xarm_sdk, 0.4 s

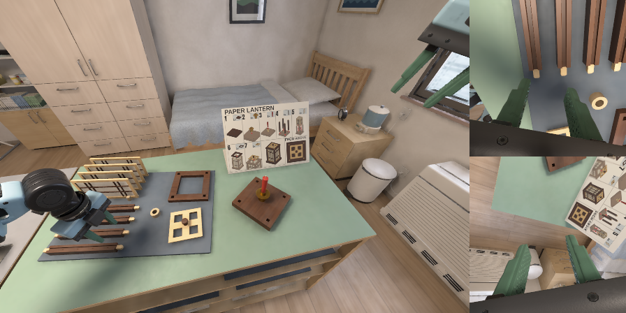R 440 -326 494, 34 -1 -94, 66 71 23, 44. L 395 374 109, 6 -5 -100, 96 -27 7, 43. Base. Camera 147 -2 607, 75 -2 -66, -2 -100 0
right.set_servo_cartesian([440.3, -326.0, 494.2, 166.2, 14.1, 133.5])
right.set_gripper_position(341)
left.set_servo_cartesian([395.4, 373.9, 109.3, 175.8, 1.8, 74.3])
left.set_gripper_position(330)
base.move(0.0, 0.0, 0.0)

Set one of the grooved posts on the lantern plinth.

right.set_servo_cartesian([440.6, -326.1, 494.1, 166.2, 14.1, 133.5])
left.set_servo_cartesian([377.9, 439.2, 75.8, 179.3, 0.7, 90.0])
base.move(0.0, 0.1, 0.0)
